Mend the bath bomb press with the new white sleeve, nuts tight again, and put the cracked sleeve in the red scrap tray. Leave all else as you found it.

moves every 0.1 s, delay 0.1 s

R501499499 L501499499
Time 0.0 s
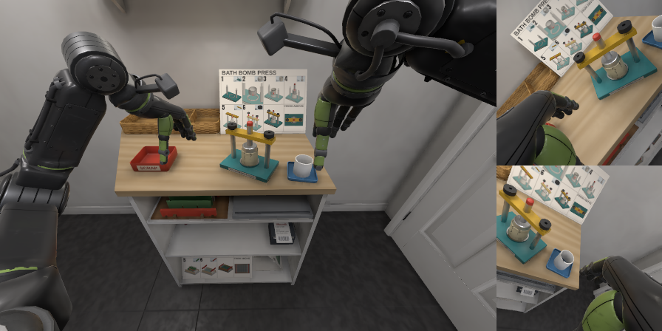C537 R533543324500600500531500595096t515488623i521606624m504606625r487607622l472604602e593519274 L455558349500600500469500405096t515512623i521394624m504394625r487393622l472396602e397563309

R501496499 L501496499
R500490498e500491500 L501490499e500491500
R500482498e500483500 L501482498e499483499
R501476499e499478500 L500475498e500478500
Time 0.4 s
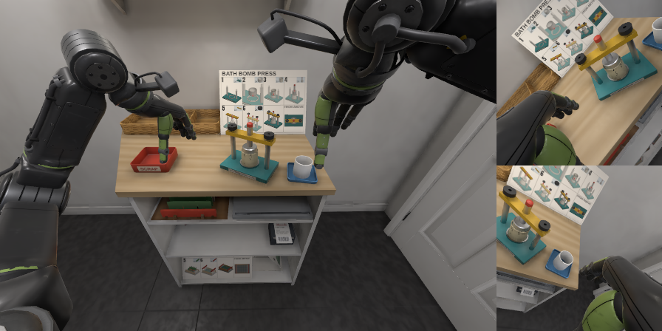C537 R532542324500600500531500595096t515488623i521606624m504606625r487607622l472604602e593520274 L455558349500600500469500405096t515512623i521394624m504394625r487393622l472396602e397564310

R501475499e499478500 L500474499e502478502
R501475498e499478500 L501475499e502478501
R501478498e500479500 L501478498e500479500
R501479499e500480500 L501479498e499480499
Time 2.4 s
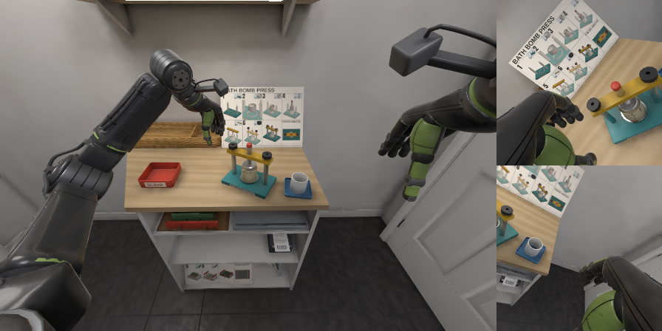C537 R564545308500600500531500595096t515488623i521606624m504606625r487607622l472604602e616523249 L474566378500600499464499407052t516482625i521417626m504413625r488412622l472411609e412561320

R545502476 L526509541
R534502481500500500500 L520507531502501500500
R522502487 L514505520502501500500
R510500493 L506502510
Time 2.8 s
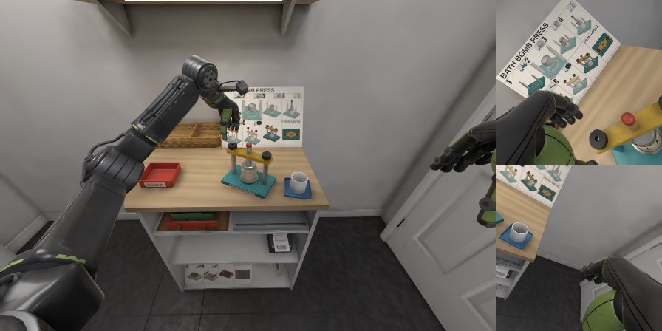C537 R580547299500600500531500595096t515488623i521606624m504606625r487607622l472604602e626532233 L484570394499600500462499408063t515492625i521414626m504414625r488413622l472411609e427560326

R502499497 L501500503
hold
hold
hold
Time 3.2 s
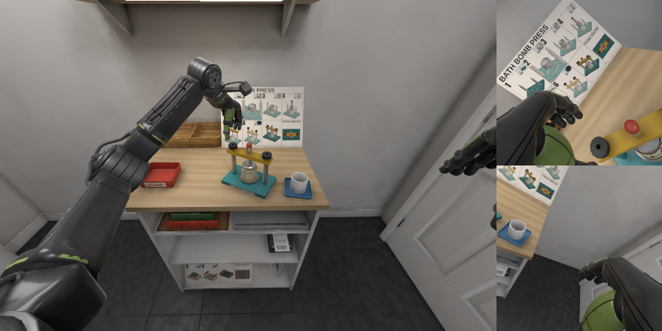C537 R582547298500600500531500595096t515488623i521606624m504606625r487607622l472604602e627534230 L486570395499600500461500408064t514492625i521414626m504414625r488413622l472411609e430560327

hold
hold
R499498498 L499498498
hold
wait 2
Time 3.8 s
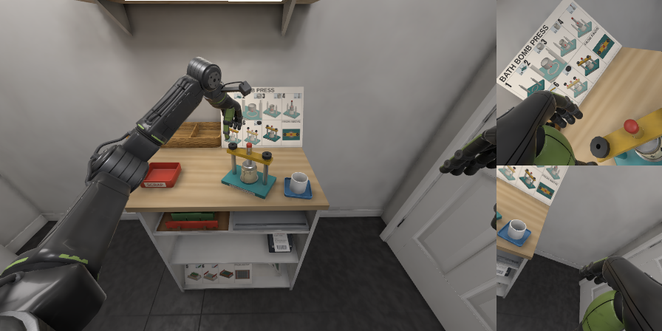C537 R582547298500600500531500595096t515488623i521606624m504606625r487607622l472604602e627533230 L486570395499600501461500408064t514492625i521414626m504414625r488413622l472411609e429560327

Lt501501500i500499500
Lt501505500i499494500m500512496r500507499l500501500
Lt500512500i496487500m501530482r500528490l503519501
Lt500516499i495484498m501537464r502544466l506542487
Lt500514498i496488497m501527461r503536451l506546462
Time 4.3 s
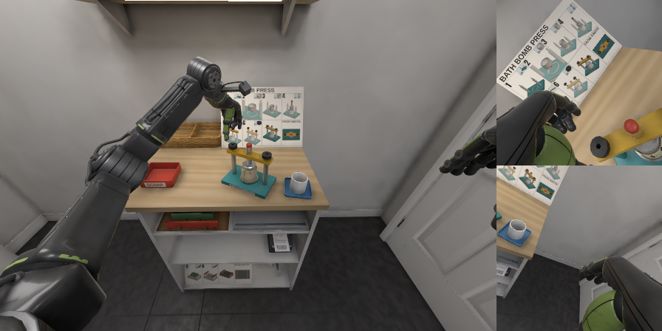C537 R582547298500600500531500595096t515488623i521606624m504606625r487607622l472604602e627533230 L486570395499600501461500408066t515501625i518403626m505438613r487434615l475426611e429560327

Li498494498m501512473r502516459l502525454
Ll501506469
Lm501501494l499497488
Lm500500495r500500498l501500497
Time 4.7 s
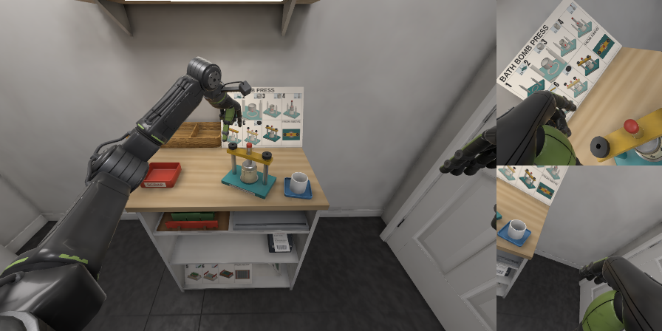C537 R582547298500600500531500595096t515488623i521606624m504606625r487607622l472604602e627533230 L486570395499600501461500408071t515512623i516394623m506457578r490460567l478462564e429560327

Ll501500498
Ll501500498
hold
Ll500500498
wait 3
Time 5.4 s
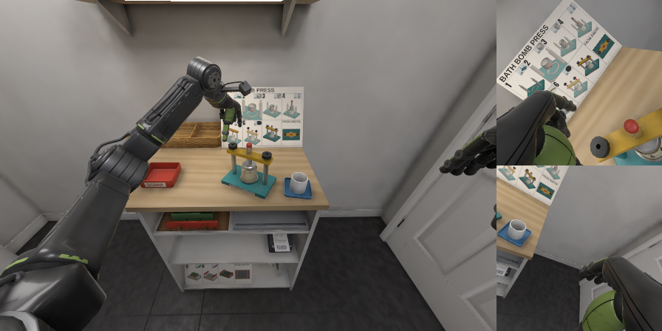C537 R582547298500600500531500595096t515488623i521606624m504606625r487607622l472604602e627533230 L486570395499600501461500408072t515512623i516394624m506456574r490460566l479461560e429560327

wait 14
L499506499t500490502i499510502
L499514500t500483502i499518502
L499521499500500499500t500485501i500516501
L499524498t500490500i500504500
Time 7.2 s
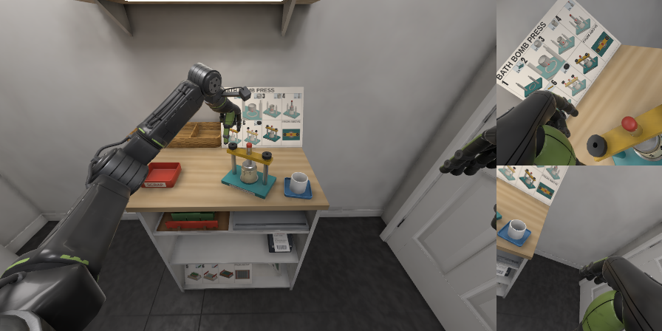C537 R582547298500600500531500595096t515488623i521606624m504606625r487607622l472604602e627533230 L485574395499600500461500408052t515499625i515408626m506456574r490460566l479461560e429562326

L498522498t500498499i500503500
L499516499t500497500i500505500
L500508499t501482499i502522499m500500498r500499498l500499498
L500502499t500491500i501507500m501500500r500500499l500500499
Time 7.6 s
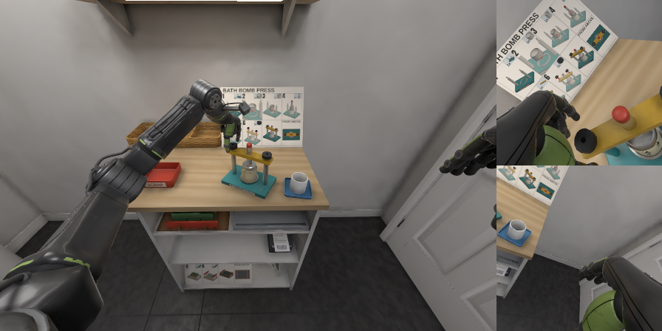C537 R582547298500600500531500595096t515488623i521606624m504606625r487607622l472604602e627533230 L485583395500600500461500408041t515493625i515416626m506456574r490460566l479461560e426567325

Lt500504500i500494500m500500501r500500501l500500501
hold
Lr500500501
L499499497
